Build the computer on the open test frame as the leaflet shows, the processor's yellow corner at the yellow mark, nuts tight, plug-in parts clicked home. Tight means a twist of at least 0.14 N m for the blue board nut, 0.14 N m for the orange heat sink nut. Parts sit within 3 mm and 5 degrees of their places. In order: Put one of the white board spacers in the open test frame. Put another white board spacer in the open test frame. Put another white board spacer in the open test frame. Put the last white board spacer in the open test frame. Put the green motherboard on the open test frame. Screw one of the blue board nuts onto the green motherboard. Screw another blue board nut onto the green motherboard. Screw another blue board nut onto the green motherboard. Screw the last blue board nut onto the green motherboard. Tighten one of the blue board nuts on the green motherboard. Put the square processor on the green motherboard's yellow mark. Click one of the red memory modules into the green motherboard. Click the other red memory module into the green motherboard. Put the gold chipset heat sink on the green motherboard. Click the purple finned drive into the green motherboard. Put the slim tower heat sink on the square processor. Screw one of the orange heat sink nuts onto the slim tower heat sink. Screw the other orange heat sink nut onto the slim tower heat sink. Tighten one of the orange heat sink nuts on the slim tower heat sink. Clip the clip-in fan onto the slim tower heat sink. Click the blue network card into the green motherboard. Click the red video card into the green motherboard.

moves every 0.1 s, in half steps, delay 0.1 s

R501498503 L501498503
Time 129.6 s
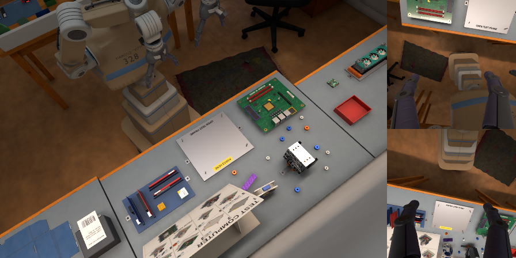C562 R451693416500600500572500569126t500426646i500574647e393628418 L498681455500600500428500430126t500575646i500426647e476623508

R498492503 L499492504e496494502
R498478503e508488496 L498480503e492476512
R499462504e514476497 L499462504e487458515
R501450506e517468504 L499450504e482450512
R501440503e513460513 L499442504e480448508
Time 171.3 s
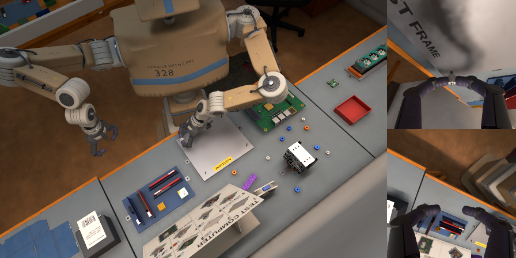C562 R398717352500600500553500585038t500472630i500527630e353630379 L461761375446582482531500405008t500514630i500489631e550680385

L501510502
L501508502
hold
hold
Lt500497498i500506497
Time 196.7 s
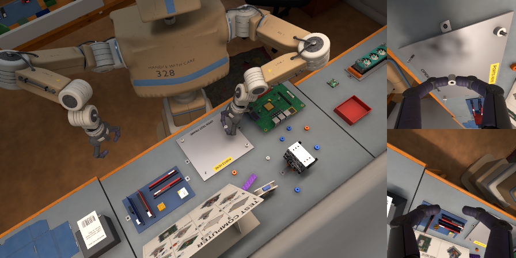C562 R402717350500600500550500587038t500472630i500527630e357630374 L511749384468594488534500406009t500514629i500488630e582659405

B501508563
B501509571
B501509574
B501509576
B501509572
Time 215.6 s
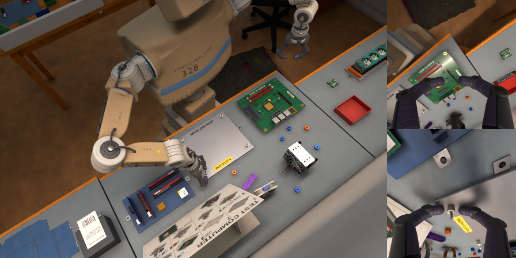C562 R489763337534594503494499600024t500479630i500520630e420667322 L583717449500600500600500498024t500520630i500480630e589634501

R499482501
R499470501
R499462501
R499460501
R499468501
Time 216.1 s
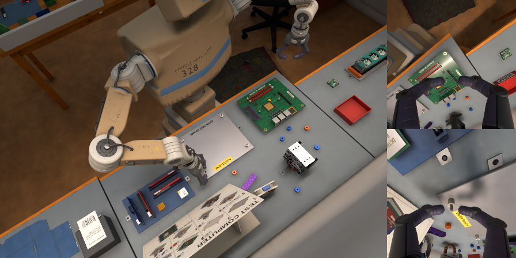C562 R489758337534594503494499600024t500479630i500520630e419664323 L583717449500600500600500498024t500520630i500480630e589634501

R500480500499500501500
hold
hold
hold
Rt500498502i500502502
Rt500487511i500513511
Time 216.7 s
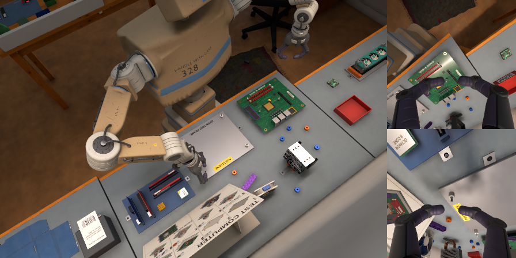C562 R489753337533594502494500600024t500479630i500520631e418662323 L583718449500600500600500498024t500520630i500480630e589634501

Rt500470517i500533517
Rt500456514i500542514
Rt500461505i500536506
Rt500476499i500525499
Rt500490498
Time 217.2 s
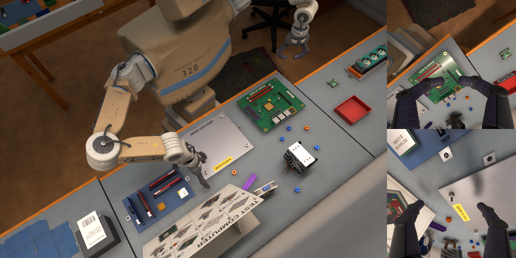C562 R489753337533594502494500600117t500431648i500565648e418662323 L583717449500600500600500498024t500520630i500480630e589634501

hold
hold
Lt500502503i500498503
Lt500513511i500487511
Lt500533517i500468517
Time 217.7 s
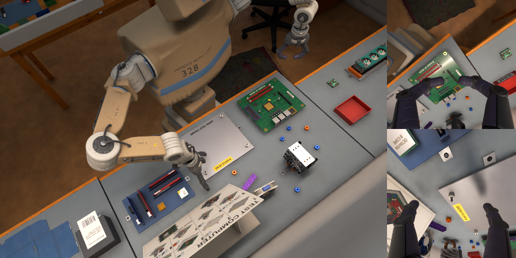C562 R489753337533594502494500600126t500425646i500574647e418662323 L583717449500600500600500498027t500522631i500478632e589634501

Lt500544514i500459514
Lt500535506i500464506
Lt500523499i500475499
hold
hold
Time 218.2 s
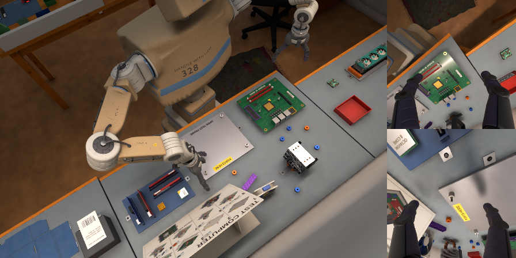C562 R489753337533594502494500600126t500425646i500574647e418662323 L583717449500600500600500498125t500571647i500430647e589634501

hold
hold
R509496514501498499500t500512500i500488500 L503508500497508500500t500488500i500512500
R522494532500494497500 L508520494492518500500
R542492554500488497500t500511500i500489500e561490500 L515538490484532502500t500489500i500511500
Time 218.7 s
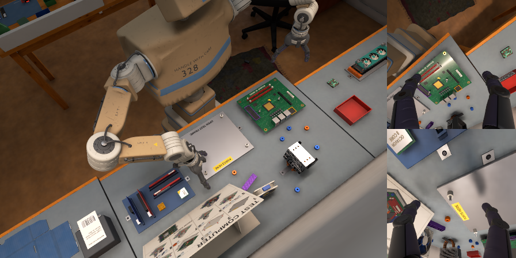C562 R490753338534594503493499600118t500432647i500567647e419662323 L584719448500600498600500494118t500567647i500433647e590634501

R558490572500482497500t500503500i500501500 L524552484480544503500t500495501i500505501
R570488583500480497500t500510502i500481502 L529564481478554506500t500482502i500531501e525566526
R573488589500480497500t500498500i500496500 L531570479475560509500t500502499i500502499e525582526
R575486593501478496500t500500499i500498499 L532572478473562513500t500503498e520578516
R573486591501478496500t500501499i500497499 L535570478473560513500t500506498i500487498e516568498
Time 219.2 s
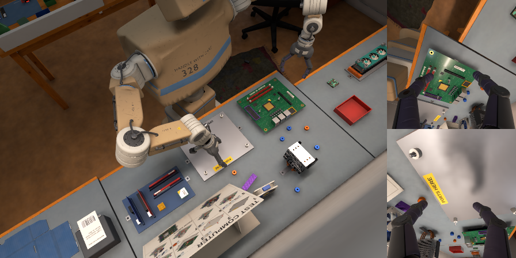C562 R507751358535593508476500597096t500441647i500553648e440660324 L591735443488598482587501451087t500556648i500452648e595649507

R570488589501478496500t500525500i500465496 L531564477478554515500e516554480
R573488591503478494500t500501500i500501500 L526558478481550515500e514538459
R575490590503478494500i500512499 L519544483486540512500
R572492587501478496500 L511526488490526507500
R564500583501480496500t500495499 L503510494
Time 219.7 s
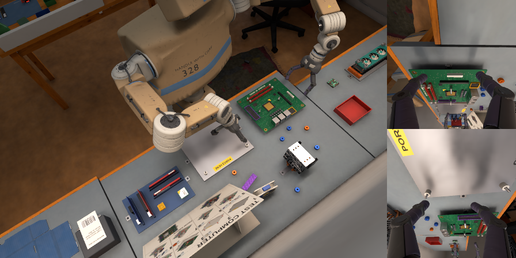C562 R527749383536592517457500590091t500444647i500552648e465659335 L598750437466591477558500418099t500558646i500443647e599661500

R557508574501482496500
R542512554501486496500
R525512532501490496500e525514523
R510508515e513506512 Le500504494
hold
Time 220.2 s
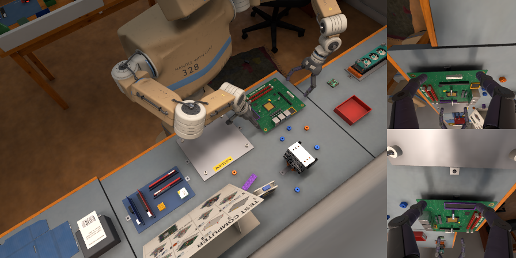C562 R540752397535591522446500584100t500442646i500558647e479663347 L598751437465591476556499417099t500558646i500443647e599662499

hold
L497496500500502500500
hold
hold
hold
